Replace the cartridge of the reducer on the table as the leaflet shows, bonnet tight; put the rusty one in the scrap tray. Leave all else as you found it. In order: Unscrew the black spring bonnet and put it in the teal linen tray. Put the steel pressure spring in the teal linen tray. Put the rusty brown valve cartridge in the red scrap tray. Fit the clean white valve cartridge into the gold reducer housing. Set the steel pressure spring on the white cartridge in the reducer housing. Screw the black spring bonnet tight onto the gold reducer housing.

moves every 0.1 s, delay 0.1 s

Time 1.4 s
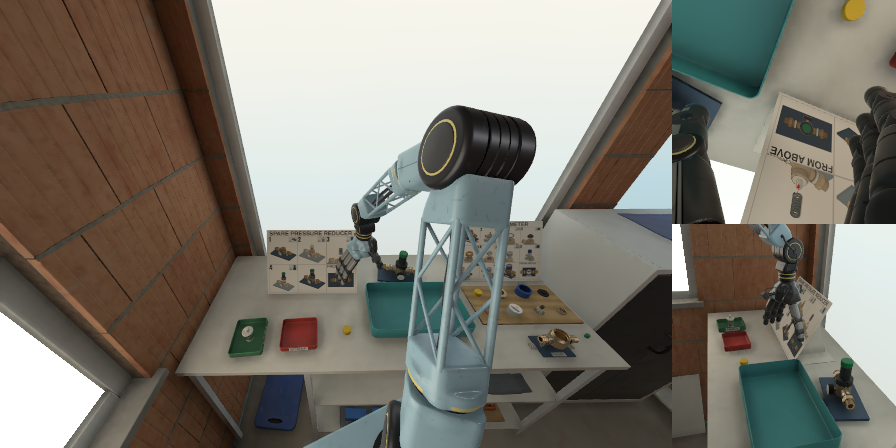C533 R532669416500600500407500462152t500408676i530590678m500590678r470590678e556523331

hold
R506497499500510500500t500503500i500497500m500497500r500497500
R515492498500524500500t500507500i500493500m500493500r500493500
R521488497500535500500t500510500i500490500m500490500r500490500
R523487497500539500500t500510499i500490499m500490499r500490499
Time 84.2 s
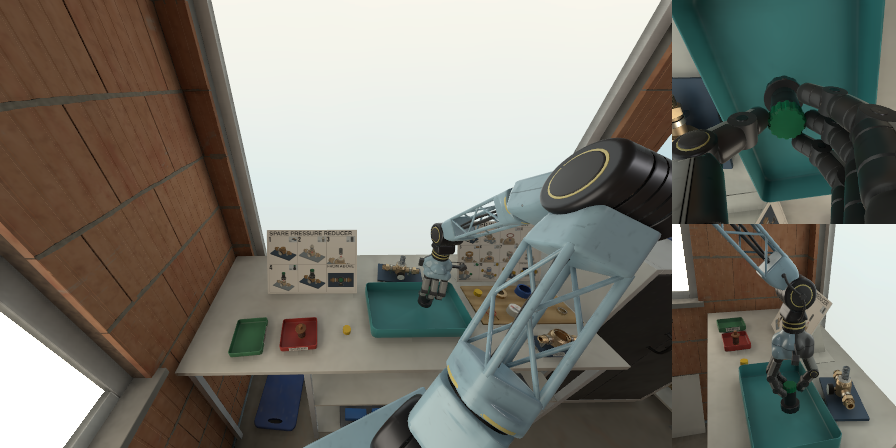C533 R601677405501600500477500403035t500472675i530522677m500531679r470521677e601531317

R492462527500497501500t500501499i500503500m500492498r500503500
R489471537500496501500t500501499m500493498
R488479543500495500500t500503499m500492498
R487482546500495500500t500506499i500499500m500491498r500499500
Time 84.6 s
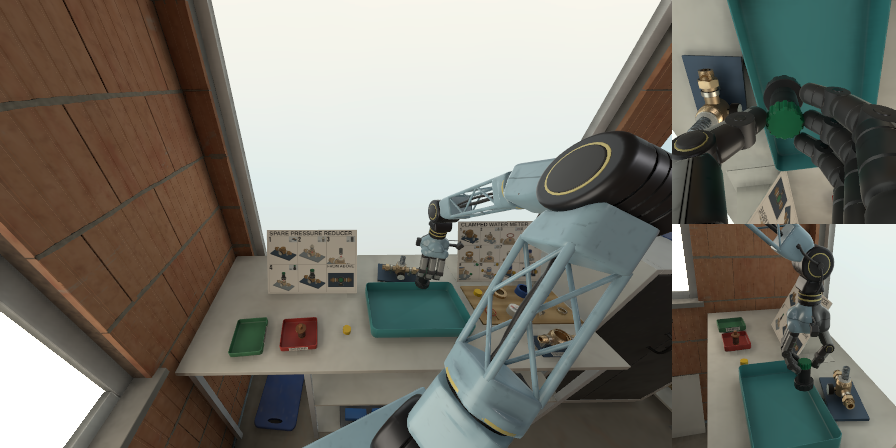C533 R597663419500600500483500402036t500470676i530524677m500529679r470524677e600532321

R487482546500495500500t500511497i500496499m500489497r500497499e504516527
R487483545500495500500t500513496i500495499m500488497r500495499
R488484545500495500500t500512497
R486486546501495500500t500509497i500499500m500489497r500498500
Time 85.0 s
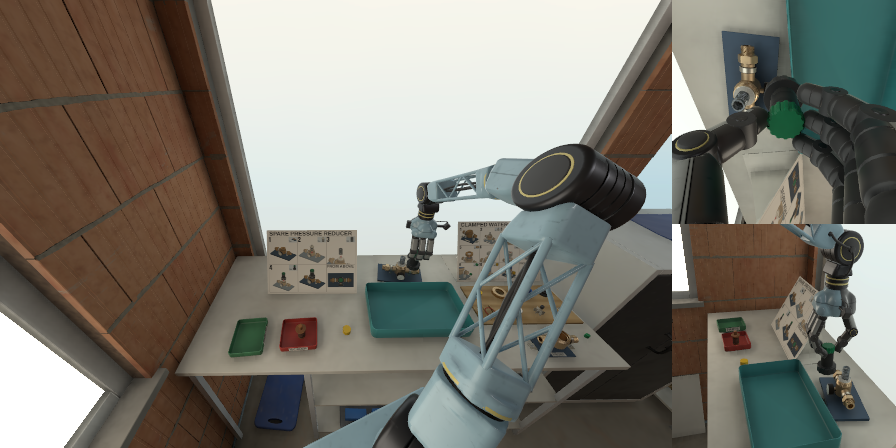C533 R592656439500600499490499401034t500473675i530520676m500530679r470520676e600540334

R487489544501495500500t500506498i500501500m500490497r500501500
R491503532501495500500t500504500i500502501m500491498r500503501
R495515520501496500500t500502500i500503501
R498513508t500502500i500503501m500492498r500503501
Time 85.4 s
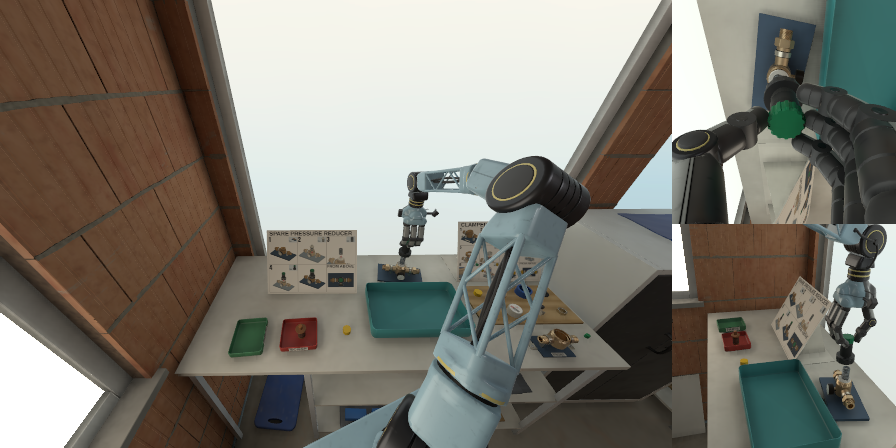C534 R588657453500600499497499400035t500472676i530521677m500530679r470522677e599548345

R499504502501499499500t500502499
Rt500501499i500502500m500493498r500502500
Rm500494498r500502500
R501501500t500503499m500493498r500501500
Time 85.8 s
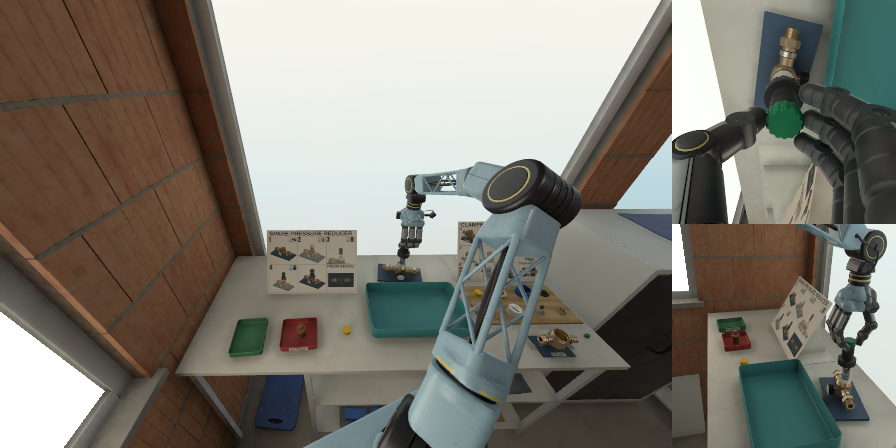C533 R587658454501600500498500400036t500470676i530524677m500529679r470524677e599548346

R502505501t500507498i500499500m500492498r500499500
R502510502499500500500t500511497i500497499m500490498r500496499
R501513502t500513496i500495499m500489497r500495499
R500514501t500511497i500497499r500497499
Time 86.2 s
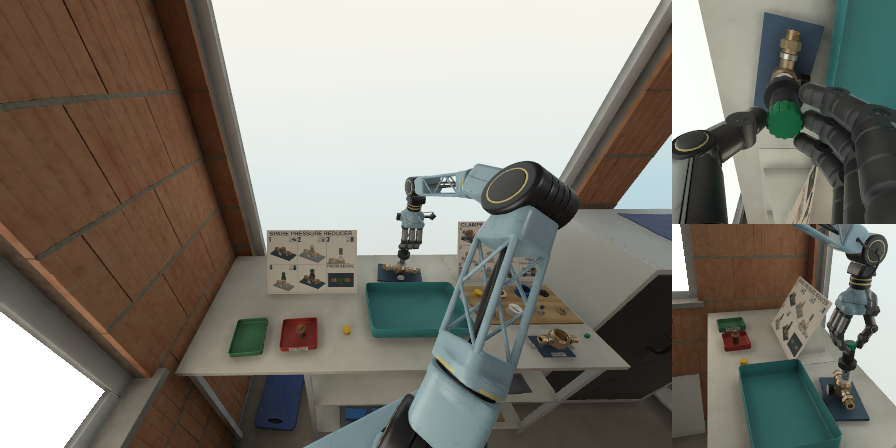C534 R588662454501600499498499400034t500472675i530522677m500530679r470521677e600551347

R500516499t500508498m500489497
R501519499t500506499i500501501m500490498r500501501
R501521500t500504499i500502501m500491498r500502501
R500520500t500503499i500502501r500503501
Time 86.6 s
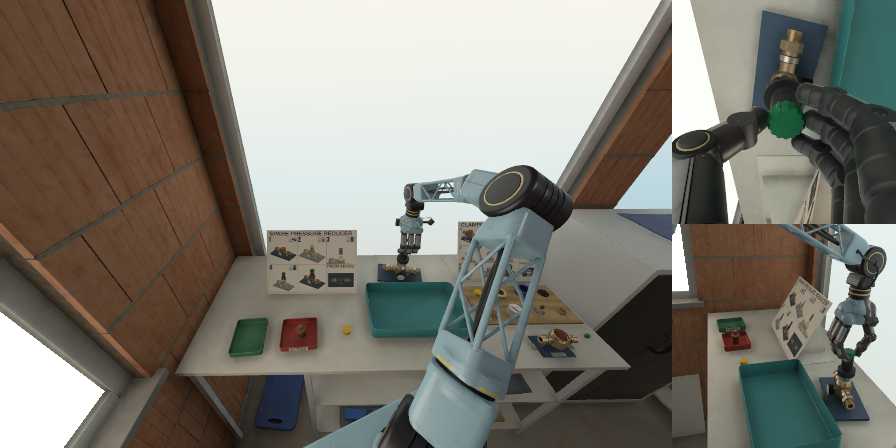C533 R588670454501600499498499400035t500472676i530521677m500530679r470521677e601554350

R499515499t500502499i500502500m500492498
R500511500t500501500i500503500r500502500
R500505500m500493498r500502500
Rt500504499i500501500m500491498r500501500
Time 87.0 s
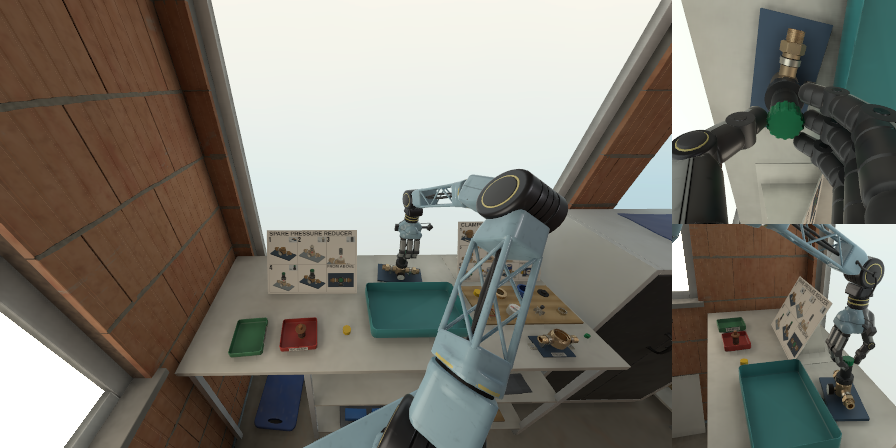C533 R588675454501600499498499400036t500471676i530524677m500529679r470523677e601555351

Rt500507499i500498500m500490498r500499500
Rt500508498i500497500r500497500
R501501500500503500500t500510497i500496499m500488497r500496499
R500501500501519500500t500515495i500495498m500485496r500495498
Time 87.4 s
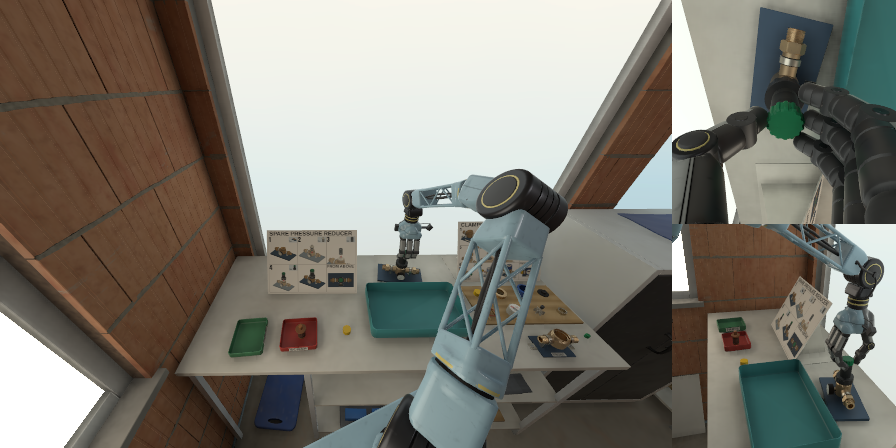C533 R588675454501600499496499400034t500472676i530522677m500529679r470521677e601555351

R500501500501536500500t500514496i500496499
R500501500501545500500t500513496
R500501500500547500500t500512496m500486496r500499500
R500501500500548500500t500510497i500501500m500487497r500500501e484493503
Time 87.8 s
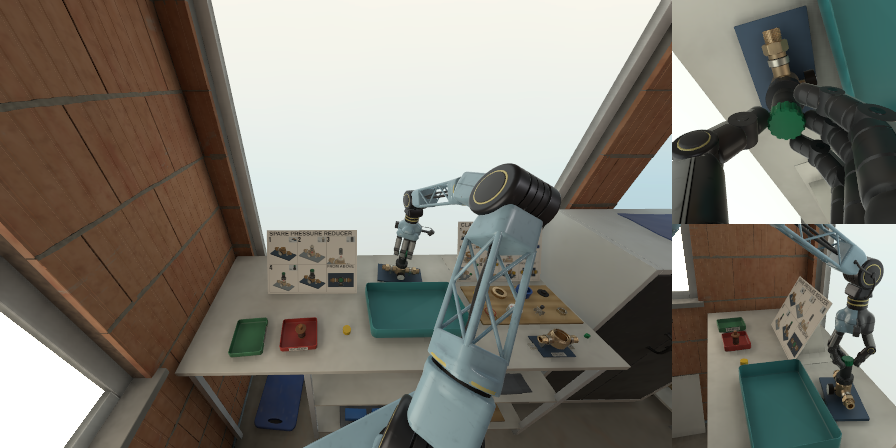C533 R588675454500600500440500420034t500473676i530518676m500530679r470518676e594551352

R500501500500548500500t500509497r500501501
R500500500500547500500t500508498m500488498
R500501500500547499500t500507498i500501500m500488497r500501500
R500501500500548499500
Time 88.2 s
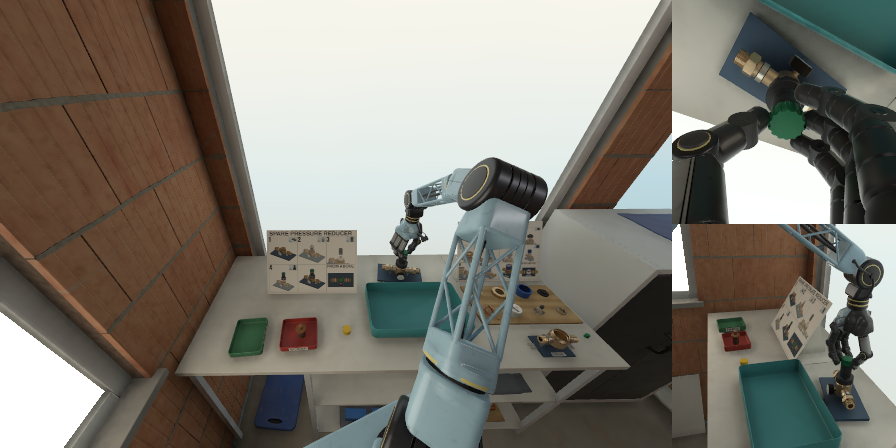C533 R588675454500600499401500486034t500473676i530519676m500531679r470519676e587548353

R500500500501548499500t500506498r500501500
R500501500501547500500t500507498i500501501m500486497
R500501500500547500500
R500500500500548500500t500508497m500485496
